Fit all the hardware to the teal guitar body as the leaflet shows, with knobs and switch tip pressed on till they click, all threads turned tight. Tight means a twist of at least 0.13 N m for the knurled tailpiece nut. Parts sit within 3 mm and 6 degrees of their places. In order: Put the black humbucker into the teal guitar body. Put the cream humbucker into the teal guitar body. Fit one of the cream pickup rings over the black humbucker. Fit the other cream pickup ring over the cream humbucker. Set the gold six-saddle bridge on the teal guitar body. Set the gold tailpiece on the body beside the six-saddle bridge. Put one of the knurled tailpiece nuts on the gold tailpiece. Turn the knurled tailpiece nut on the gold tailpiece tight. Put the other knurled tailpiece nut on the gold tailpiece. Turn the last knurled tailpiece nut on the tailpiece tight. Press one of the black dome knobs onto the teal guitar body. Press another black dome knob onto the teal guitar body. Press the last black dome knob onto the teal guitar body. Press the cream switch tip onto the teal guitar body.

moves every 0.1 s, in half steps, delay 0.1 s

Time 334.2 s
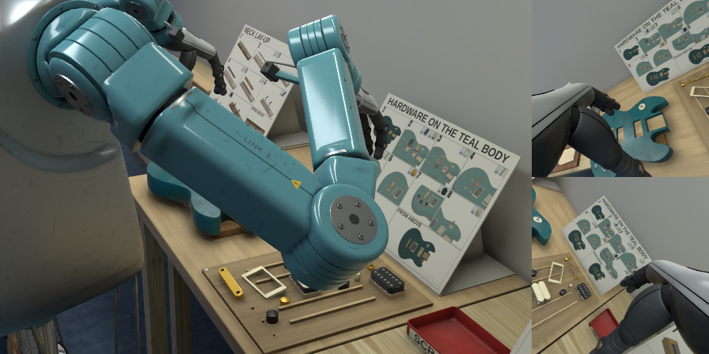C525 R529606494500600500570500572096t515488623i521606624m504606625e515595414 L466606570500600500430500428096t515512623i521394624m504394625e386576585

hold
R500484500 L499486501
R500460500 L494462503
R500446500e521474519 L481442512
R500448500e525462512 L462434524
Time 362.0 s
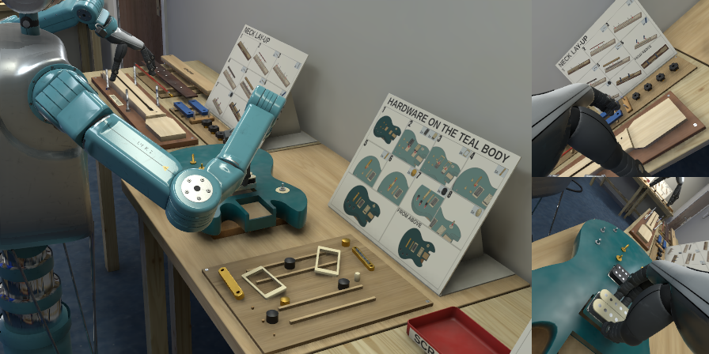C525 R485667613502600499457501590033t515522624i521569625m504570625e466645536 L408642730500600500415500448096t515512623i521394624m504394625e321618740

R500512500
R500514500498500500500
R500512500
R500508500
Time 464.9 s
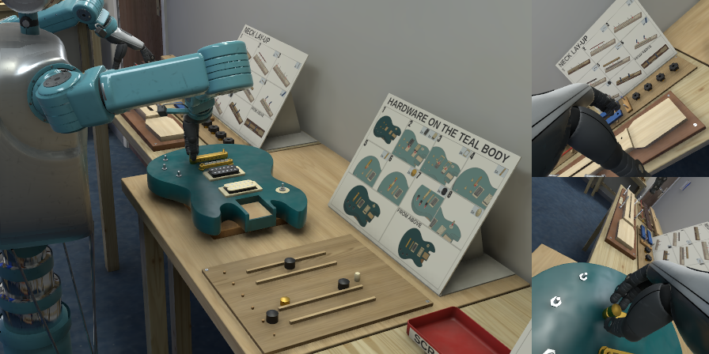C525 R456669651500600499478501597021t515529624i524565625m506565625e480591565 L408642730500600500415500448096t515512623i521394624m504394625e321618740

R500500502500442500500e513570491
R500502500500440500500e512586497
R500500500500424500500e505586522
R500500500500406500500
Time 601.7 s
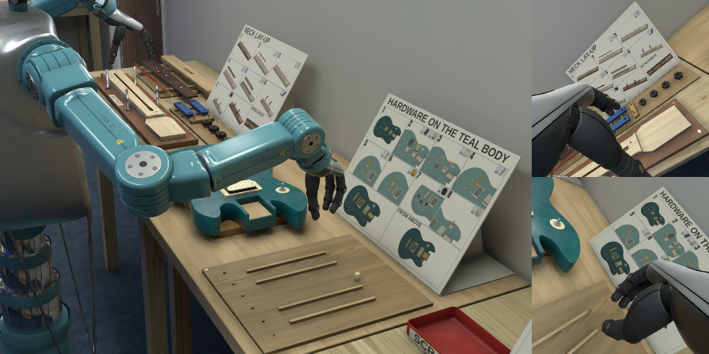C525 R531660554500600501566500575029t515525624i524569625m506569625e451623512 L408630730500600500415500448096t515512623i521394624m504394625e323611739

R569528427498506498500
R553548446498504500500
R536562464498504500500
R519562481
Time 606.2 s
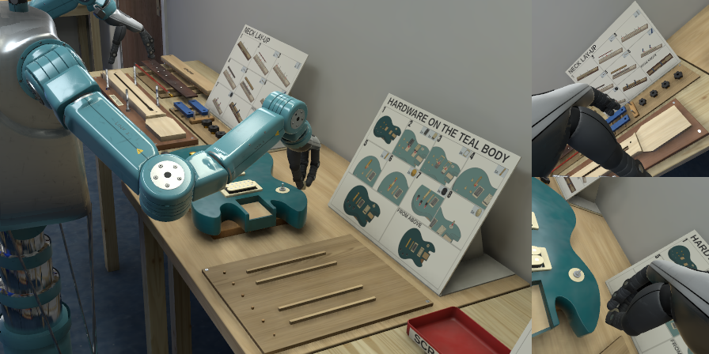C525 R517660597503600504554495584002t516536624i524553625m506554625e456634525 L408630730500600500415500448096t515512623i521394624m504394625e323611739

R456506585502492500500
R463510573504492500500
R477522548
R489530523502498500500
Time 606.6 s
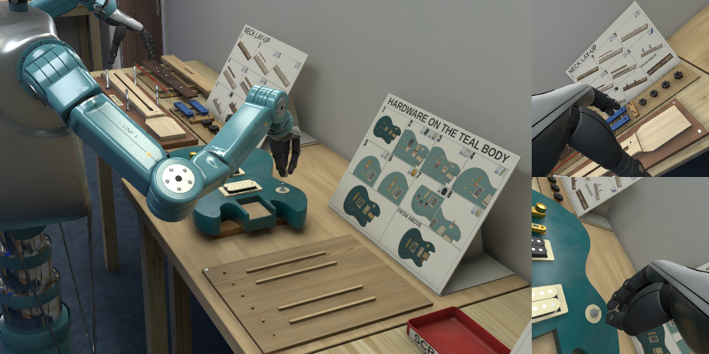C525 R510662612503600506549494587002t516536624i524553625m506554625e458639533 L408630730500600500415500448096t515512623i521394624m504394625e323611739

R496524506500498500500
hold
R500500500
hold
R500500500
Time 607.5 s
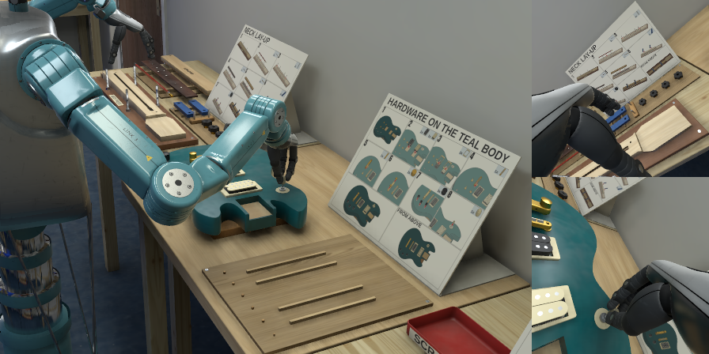C525 R509667613503600506549494587002t516536624i523552625m506554624e457641534 L408630730500600500415500448096t515512623i521394624m504394625e323611739

hold
hold
R500516498t500514495i499493497m500494497
R498526496t500517494i498492497m500493497
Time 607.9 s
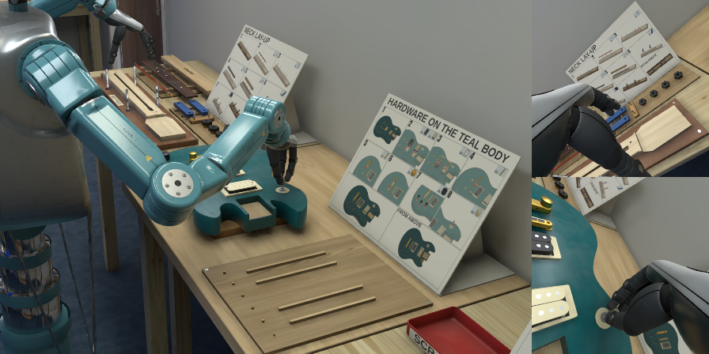C525 R509668613503600506549493587002t516536624i524552625m506554624e456641534 L408630730500600500415500448096t515512623i521394624m504394625e323611739

R498524498
Rt501516494m499492497
R498516498
hold
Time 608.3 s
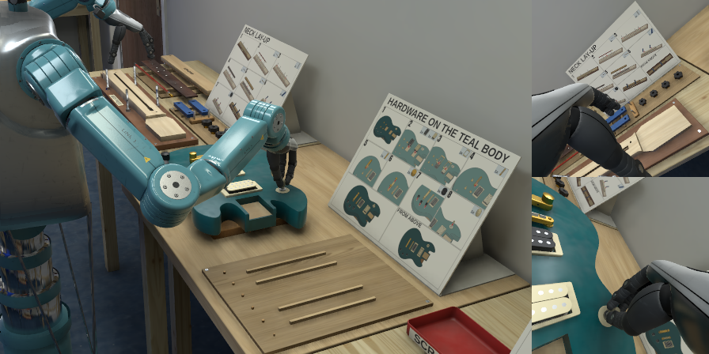C525 R509670613504600506549493587001t515538623i524552625m506555625e456641533 L408630730500600500415500448096t515512623i521394624m504394625e323611739

hold
R500506498t501511496i498493497m500493497
R500504498t500504499i499498499m500498499
R500502498t500499500i500501500m500501500
R500500498t500499500i500501500m500501500
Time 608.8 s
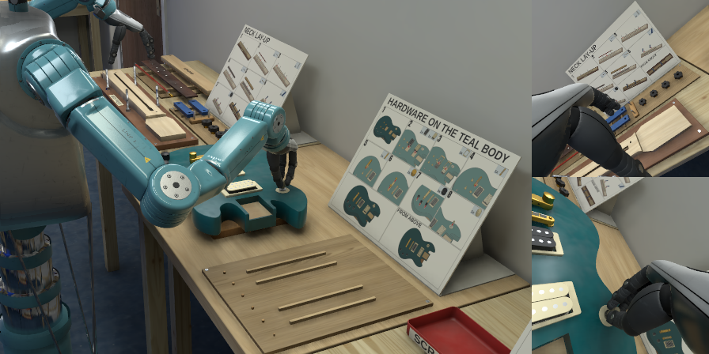C525 R509670613503600506549493587003t515537624i524554626m506556625e456641533 L408630730500600500415500448096t515512623i521394624m504394625e323611739

Rt500498500i500501500m500501500
R500500500t500497500i500501500m500502500
Rt500494500i500507500m500506500
Rt500494501i500510499m500508500
Rt500496501i500510499
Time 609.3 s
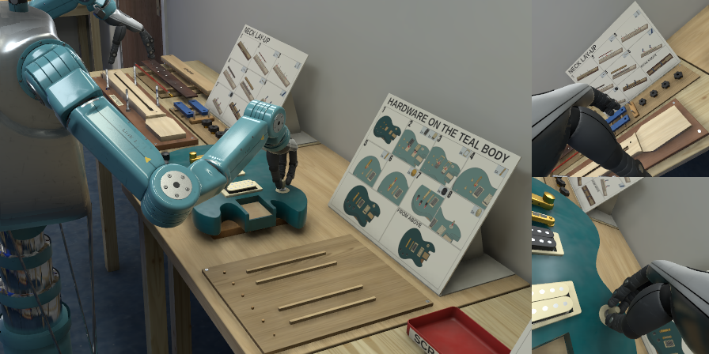C525 R509670613503600506549494587015t515532624i524561626m506562625e456641533 L408630730500600500415500448096t515512623i521394624m504394625e323611739

R500498500t500499501i500504500m500502500
R500480500t500495500i500505500m500505500
R500458500t500489500i500509500m500510500
R498434496t500484500i500514500m500515500
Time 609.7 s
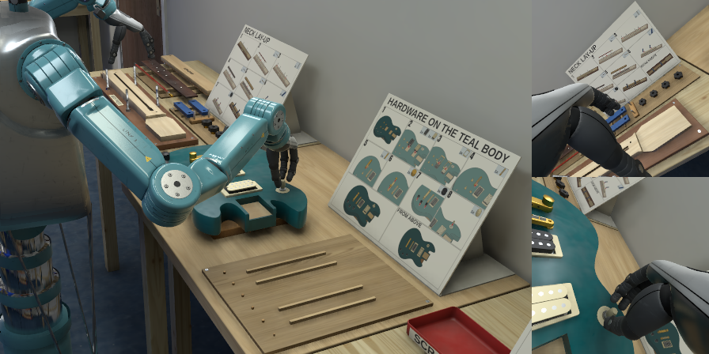C525 R509665613503600506549494587028t515526624i524569625m506569625e457640533 L408630730500600500415500448096t515512623i521394624m504394625e323611739

R493420490t500483500i500516500m500516500
R483416479
R470420466
R457434453
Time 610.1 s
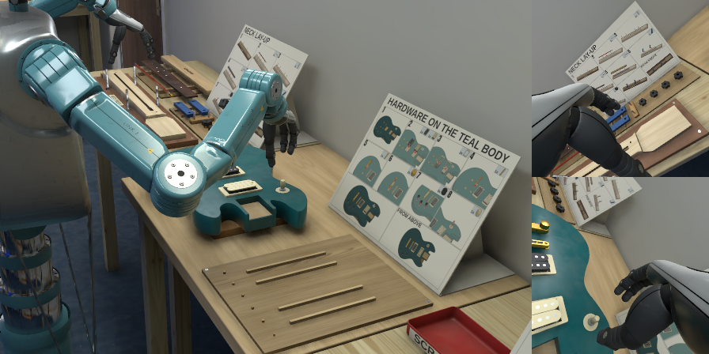C525 R505648609503600506549493587059t515510625i524584625m506584625e460633530 L408630730500600500415500448096t515512623i521394624m504394625e323611739

R448450441
R448470439
R454484445
R463494456
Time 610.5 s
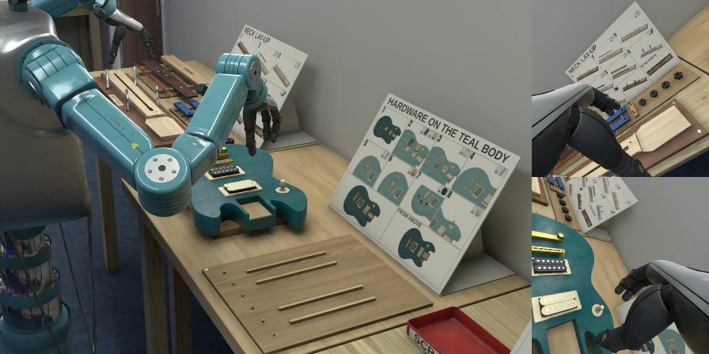C525 R494640597504600506549493587060t515509624i524585625m506584625e453626516 L408630730500600500415500448096t515512623i521394624m504394625e323611739

R472498468
R483500481
hold
hold
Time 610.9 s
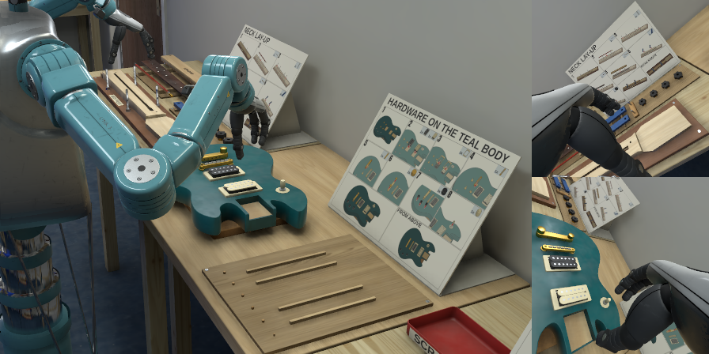C525 R490640592503600506549493587060t515509624i524585625m506584625e449625511 L408630730500600500415500448096t515512623i521394624m504394625e323611739

hold
R500500500
hold
hold
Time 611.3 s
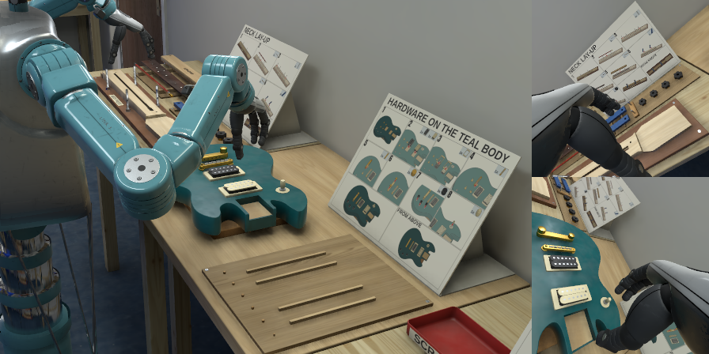C525 R490640592503600506549494587060t515509624i524585625m506584625e449625511 L408630730500600500415500448096t515512623i521394624m504394625e323611739

hold
hold
hold
hold
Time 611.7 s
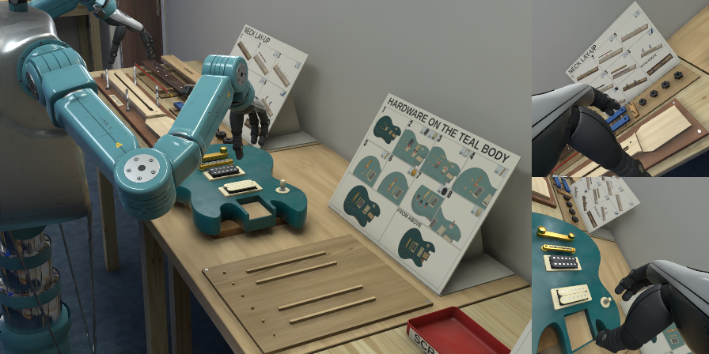C525 R490640592503600506549494587060t515509624i524585625m506584625e449625511 L408630730500600500415500448096t515512623i521394624m504394625e323611739

done
